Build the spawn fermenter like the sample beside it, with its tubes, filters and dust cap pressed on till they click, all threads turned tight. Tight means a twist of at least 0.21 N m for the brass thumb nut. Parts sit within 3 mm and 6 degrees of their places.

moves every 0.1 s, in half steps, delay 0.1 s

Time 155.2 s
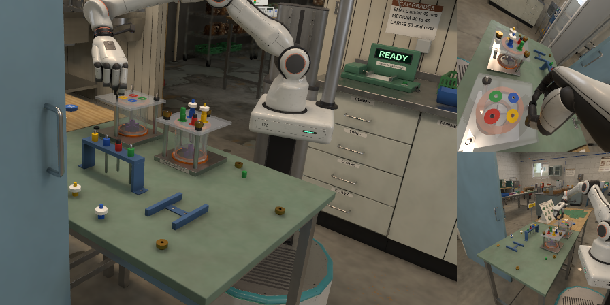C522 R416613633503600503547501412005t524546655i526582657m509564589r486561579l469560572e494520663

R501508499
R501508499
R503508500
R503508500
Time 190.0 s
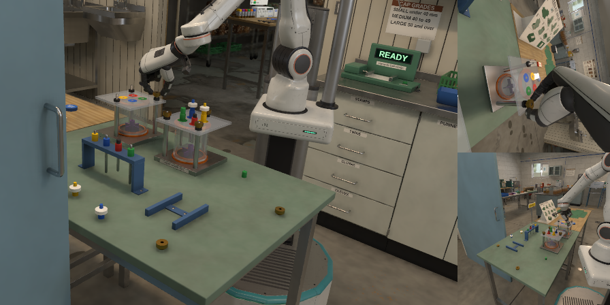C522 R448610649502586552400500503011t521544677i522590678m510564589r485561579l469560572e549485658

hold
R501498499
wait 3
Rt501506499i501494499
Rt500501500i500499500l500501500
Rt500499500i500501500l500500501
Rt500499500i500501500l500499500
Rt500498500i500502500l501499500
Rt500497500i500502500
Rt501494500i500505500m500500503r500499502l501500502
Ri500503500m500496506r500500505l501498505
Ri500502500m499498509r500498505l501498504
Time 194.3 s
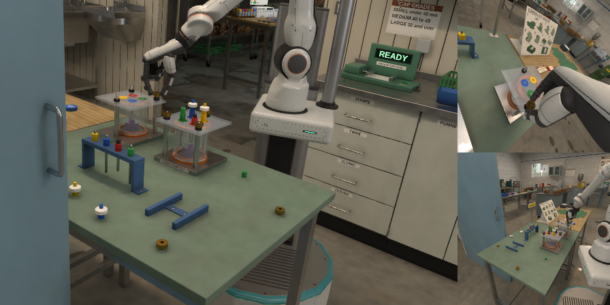C522 R447610650500600501400500503011t521543676i522588678m509562600r486557589l470556580e562483666

Rm500500496r500501496l501501497
Rm500500496r500501496l500501497
Rm500500496r500501496l500501497
Rm500500496r500501496l500501497
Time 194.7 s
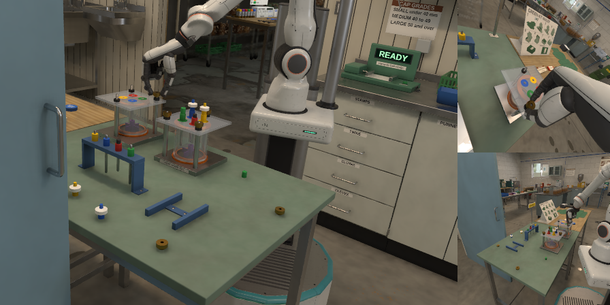C522 R447610650500600501400500503011t521543676i522588678m510562594r486558584l469558575e562483666

Rm500501496r500501497l500501497
hold
Rm500502498r499502498l500501499
hold
hold
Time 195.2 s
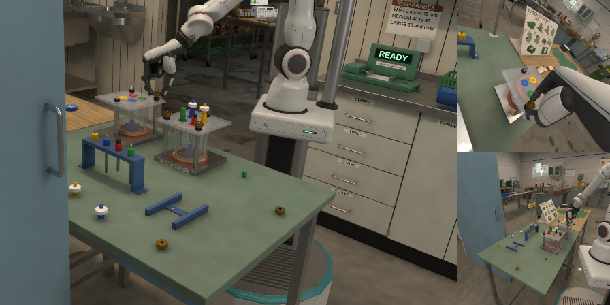C522 R447610650500600501400500503012t521543676i522588678m510564589r485560580l469560572e562483666

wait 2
Rt501504499i501496499m500500502r500500501l500500501
Rt500496500i500504500m500500503r500499503l500499502
Rt498495500i501505500m500499504r500499504l501499503
Rt492497500i507503500m500499504l501499503
Rt485503500i514497500r500500503
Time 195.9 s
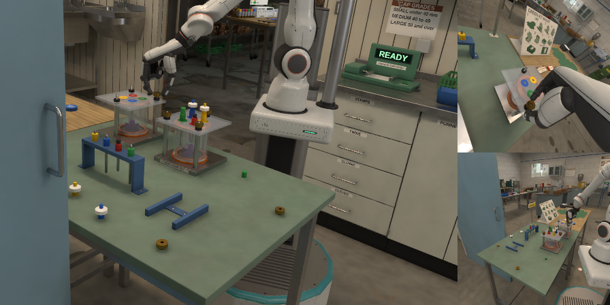C522 R447610650500600501400500503018t519539676i525592678m510563594r486559584l469558575e562483666

Rt483508500i517492500m500500502l501500502
Rt488510500i512491500m500500502r500499502
Rt496509500i503492499l500500502
Rt504509499i497491498m500500502r500500501
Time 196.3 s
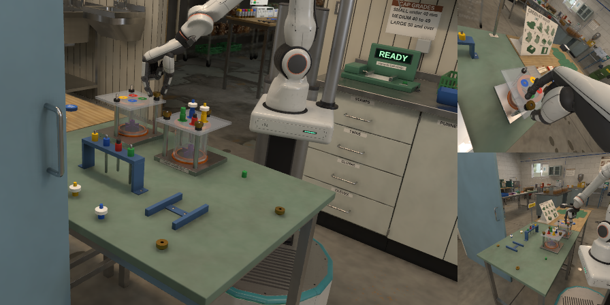C522 R447610650500600501400500503005t502547677i542583679m510563596r486559586l469558577e562483666

Rt507509499i494490498r500500501
Rt508505500i496494499r500500501
Ri496496499m500500501r500500501
Rt508503499i495497498
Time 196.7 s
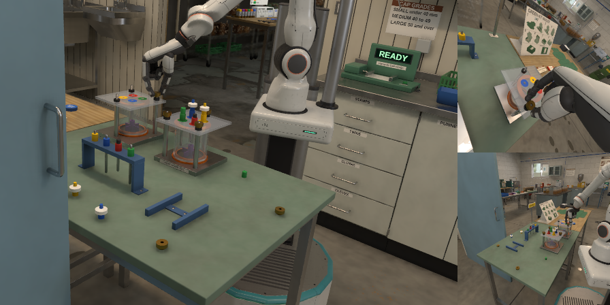C522 R447610650500600501400500503000t505551677i538579678m510563598r486558587l469558579e562483666

Rt510503499i494497498r500500501l501500501
Rt512503499i493497498
Rt512504499i492496498
Rt513505498i493495497
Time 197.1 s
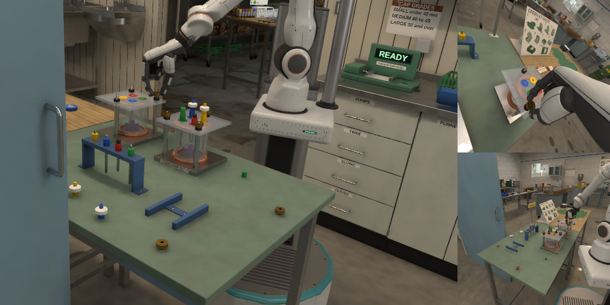C522 R447610650500600501400500503008t511545677i530585679m510563598r486558588l469558579e562483666

Rt512507497i494494497m500500501
Rt510508498i496492498
Rt504499500i497501500
Rt502496500i499504500
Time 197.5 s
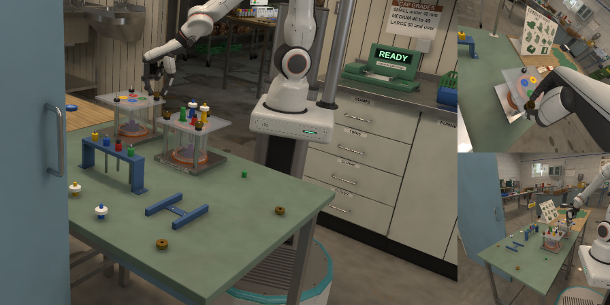C522 R447610650500600501400500503011t521543677i523587679m510563599r486558588l469558579e562483666

Rt501495500i500505500
Rt495497500i504503500
Rt488501500i511499500
Rt483506500i516494500
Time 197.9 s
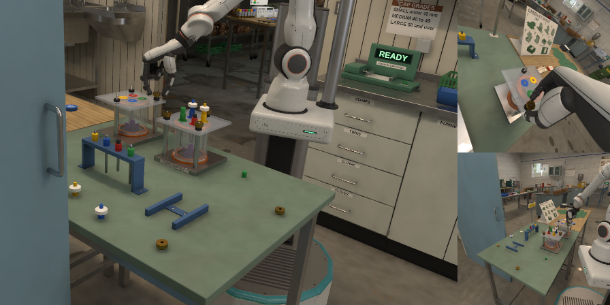C522 R447610650500600501400500503017t516539677i528591679m510563599r486558588l469558579e562483666

Rt485509500i515491500
Rt493509499i507491499
Rt501510499i499491498
Rt506510499i494491498
